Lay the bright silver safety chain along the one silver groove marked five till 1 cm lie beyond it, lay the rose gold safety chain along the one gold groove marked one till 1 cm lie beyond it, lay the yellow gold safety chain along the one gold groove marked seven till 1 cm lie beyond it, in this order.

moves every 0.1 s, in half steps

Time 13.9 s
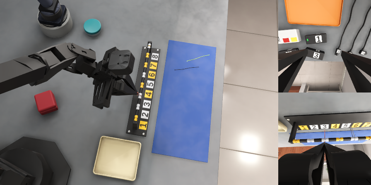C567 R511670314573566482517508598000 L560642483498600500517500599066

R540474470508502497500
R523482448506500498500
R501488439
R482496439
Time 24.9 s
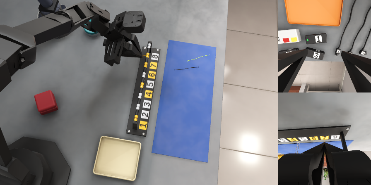C567 R514679346567572483517507598000 L560642483499600500517500599066

R520520496498498488513
hold
hold
hold
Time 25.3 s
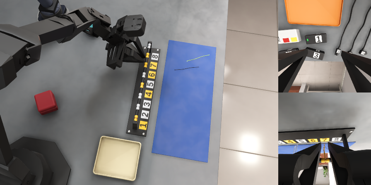C567 R516681346570569482517508598013 L560642483499600500517500599066

hold
hold
hold
hold
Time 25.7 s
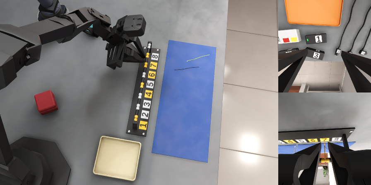C567 R516681346570569482517508598013 L560642483499600500517500599066

hold
hold
R497476505506500504500
R489456510509500509500
R478434511511500515500
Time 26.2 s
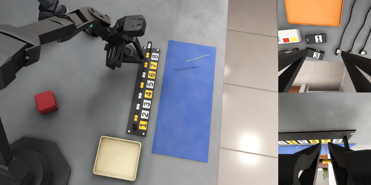C567 R515682345568571482516509598013 L560642483499600500517500599066

R472408516514502516540
R473390509513502515540
R477382499513502515540
R484382495513502515539
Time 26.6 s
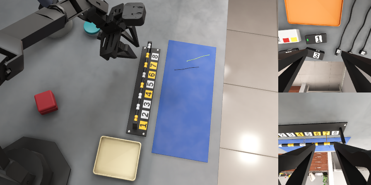C567 R509669345559579484515509598041 L560642483499600500517500599066

R493390492514504516500
R500412494512504517500
R503432495511504515500
hold
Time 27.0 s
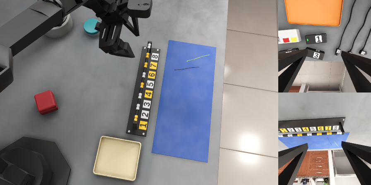C567 R508659343550585485515508598066 L560642483499600500517500599066

R503462503510502505500
hold
hold
hold
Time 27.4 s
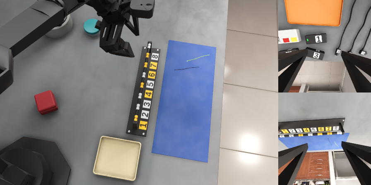C567 R508659343547587486516508598066 L560642483499600500517500599066

hold
hold
hold
hold
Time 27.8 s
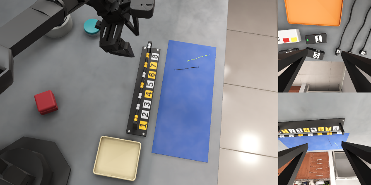C567 R508659343547587486516508598066 L560642483499600500517500599066

hold
hold
hold
hold
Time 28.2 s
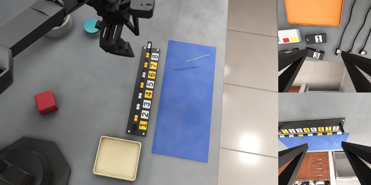C567 R508659343547587486516508598066 L560642483499600500517500599066

done
